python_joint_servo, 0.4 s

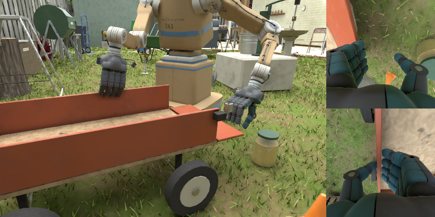R joints 69 -7 54 -9 -93 -37, 734 -13 402, 19 -9 -98, 50 87 1, 13, tips 0 -25 181, 43 14 184, 14 14 184, -14 14 184, -43 14 184. L joints -15 57 93 76 -32 -44, 394 538 260, 46 -15 -88, -77 43 -47, 86, tips 0 56 181, 43 -56 183, 14 -56 183, -14 -56 183, -43 -56 183. Torso joints 111. Camera 1434 791 681, -78 -53 -34, -57 82 0
right.servo_j([1.210, -0.127, 0.945, -0.165, -1.621, -0.646])
right.gripper.move(0.013)
right.move_thumb(0.000, -0.025, 0.181)
right.move_index(0.043, 0.014, 0.184)
right.move_middle(0.014, 0.014, 0.184)
right.move_ring(-0.014, 0.014, 0.184)
right.move_little(-0.043, 0.014, 0.184)
left.servo_j([-0.254, 0.998, 1.617, 1.333, -0.565, -0.766])
left.gripper.move(0.086)
left.move_thumb(0.000, 0.056, 0.181)
left.move_index(0.043, -0.056, 0.183)
left.move_middle(0.014, -0.056, 0.183)
left.move_ring(-0.014, -0.056, 0.183)
left.move_little(-0.043, -0.056, 0.183)
torso.move(0.111)

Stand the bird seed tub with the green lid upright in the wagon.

right.servo_j([1.256, -0.109, 1.048, -0.159, -1.750, -0.683])
right.gripper.move(0.061)
right.move_thumb(0.000, -0.049, 0.180)
right.move_index(0.043, 0.041, 0.184)
right.move_middle(0.014, 0.041, 0.184)
right.move_ring(-0.014, 0.041, 0.184)
right.move_little(-0.043, 0.041, 0.184)
left.servo_j([-0.367, 0.810, 1.721, 0.695, -0.535, -0.361])
left.gripper.move(0.139)
left.move_thumb(0.000, 0.086, 0.180)
left.move_index(0.043, -0.083, 0.183)
left.move_middle(0.014, -0.083, 0.183)
left.move_ring(-0.014, -0.083, 0.183)
left.move_little(-0.043, -0.083, 0.183)
